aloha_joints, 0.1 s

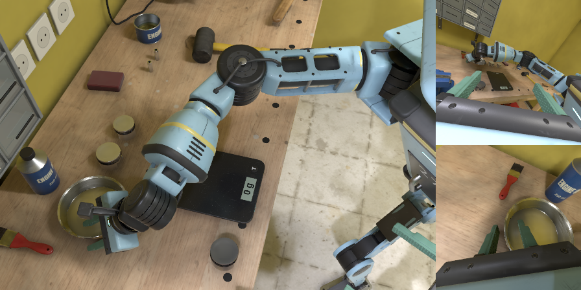R joints 123 30 -107 66 -124 66 55, 755 -325 917, 57 -38 -73, -21 -92 32, 40. L joints 67 30 -20 141 -103 58 16, 392 36 1133, 27 -96 -7, -94 -28 21, 110. Torso joints 384. Camera 704 127 1741, -28 -52 -81, -88 48 -1
[1.168, 0.529, -0.352, 2.466, -1.801, 1.012, 0.271, 1.00, 2.147, 0.520, -1.873, 1.151, -2.170, 1.157, 0.961, 0.37, 0.384]

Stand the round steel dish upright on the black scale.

[1.168, 0.529, -0.352, 2.466, -1.801, 1.011, 0.270, 1.00, 2.136, 0.519, -1.874, 1.142, -2.175, 1.146, 0.960, 0.00, 0.384]
